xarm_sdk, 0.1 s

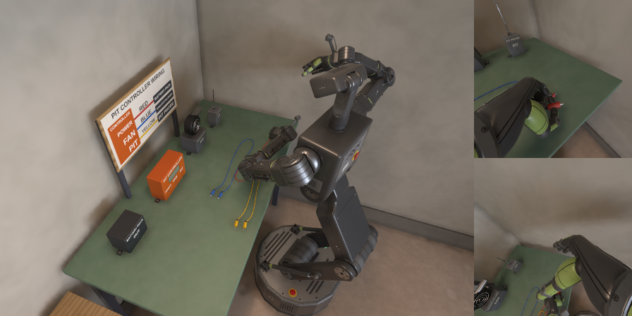R 344 -319 1248, 63 46 -62, 43 -88 -22, 96, tips 15 -12 123, 21 106 124, 4 106 125, -13 107 122, -28 104 102. L 379 -238 859, 2 -50 -86, -100 -1 -2, 2, tips 18 -33 107, 19 -57 109, 6 -44 67, -10 -42 59, -21 -41 54. Base. Camera -262 901 1963, 46 -54 -70, -76 -65 1
right.set_servo_cartesian([343.9, -319.2, 1248.4, -160.6, -48.6, 11.3])
right.set_gripper_position(850)
right.move_thumb(14.9, -12.0, 123.1)
right.move_index(21.1, 105.6, 124.2)
right.move_middle(3.9, 106.3, 125.3)
right.move_ring(-12.5, 106.7, 121.6)
right.move_little(-28.2, 104.3, 102.2)
left.set_servo_cartesian([379.0, -238.2, 859.5, -178.9, -30.3, -90.3])
left.set_gripper_position(18)
left.move_thumb(17.7, -33.2, 107.1)
left.move_index(18.7, -56.6, 108.7)
left.move_middle(6.5, -43.9, 67.2)
left.move_ring(-10.0, -41.7, 59.4)
left.move_little(-21.5, -40.6, 53.7)
base.move(0.0, 0.0, 0.0)

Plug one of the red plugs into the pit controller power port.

right.set_servo_cartesian([344.0, -319.3, 1248.4, -160.7, -48.6, 11.3])
left.set_servo_cartesian([380.3, -225.9, 863.3, -179.4, -30.5, -88.5])
left.set_gripper_position(4)
left.move_thumb(17.7, -38.2, 104.1)
left.move_index(19.7, -50.6, 105.7)
left.move_middle(6.5, -43.9, 67.3)
left.move_ring(-10.0, -41.7, 60.4)
left.move_little(-21.5, -40.6, 54.7)
base.move(-0.1, -0.1, 0.0)
